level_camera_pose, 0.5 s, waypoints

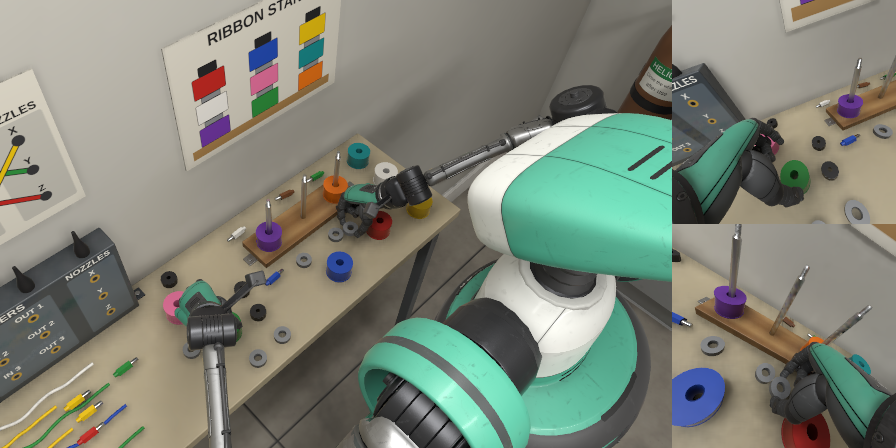R 103 1058 795, -12 98 -13, -71 1 70, 17, tips 15 24 124, 15 68 126, 6 43 67, -10 40 60, -21 39 54. L -146 986 537, 25 93 26, 71 1 -70, 48, tips 15 -4 125, 15 -90 125, 6 -44 74, -10 -40 66, -21 -39 59. Base. Camera 1081, 5 80 60, 100 -7 0
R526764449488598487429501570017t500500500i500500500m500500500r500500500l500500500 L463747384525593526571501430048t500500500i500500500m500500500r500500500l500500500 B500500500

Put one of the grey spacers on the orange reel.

R526753449489598485423501563002t501505499i500495499m500500501r499501501l500501500 Li500501500
